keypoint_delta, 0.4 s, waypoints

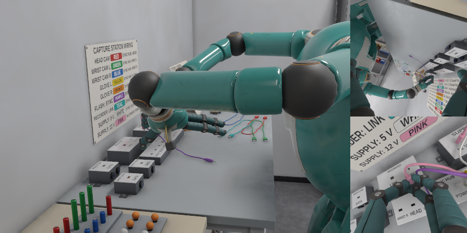R -124 354 1347, -63 76 16, 54 28 79, 0, tips 0 -6 143, 12 13 147, -12 -4 143. L 10 275 876, 31 67 68, -95 26 18, 126, tips 0 101 126, 12 -102 129, -12 -102 128. Base. Camera 1275, -1 24 97, 100 3 0

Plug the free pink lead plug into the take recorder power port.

R493507503498500499498500499t500510495i500486495m500497499 L500500500t500501500i500500500m500500500
